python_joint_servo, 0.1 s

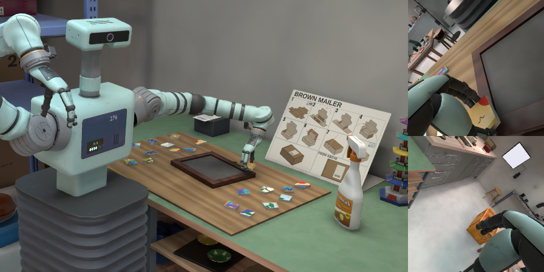R joints 33 134 0 97 155 -91 43, 364 -391 505, 0 0 -100, 100 0 0, 81, tips 13 -10 103, 18 89 104, 3 90 105. L joints -13 79 14 64 151 -119 -77, 241 633 64, 0 9 -100, -10 99 9, 42, tips 13 -11 104, 17 -64 105, 4 -65 105. Torso joints 285. Base. Camera 1323 -1141 874, -56 76 -32, 79 61 5
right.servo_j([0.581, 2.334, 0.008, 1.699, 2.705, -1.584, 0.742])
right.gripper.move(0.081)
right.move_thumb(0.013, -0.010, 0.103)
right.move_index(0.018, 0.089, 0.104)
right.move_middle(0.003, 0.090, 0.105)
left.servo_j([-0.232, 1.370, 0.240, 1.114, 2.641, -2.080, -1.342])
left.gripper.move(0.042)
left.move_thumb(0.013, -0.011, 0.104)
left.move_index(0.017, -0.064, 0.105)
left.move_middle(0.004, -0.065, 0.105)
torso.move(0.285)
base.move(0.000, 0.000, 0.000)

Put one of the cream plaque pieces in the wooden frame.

left.servo_j([-0.273, 1.373, 0.256, 1.178, 2.643, -2.136, -1.411])
left.gripper.move(0.026)
left.move_thumb(0.013, -0.022, 0.103)
left.move_index(0.018, -0.058, 0.104)
left.move_middle(0.004, -0.061, 0.104)
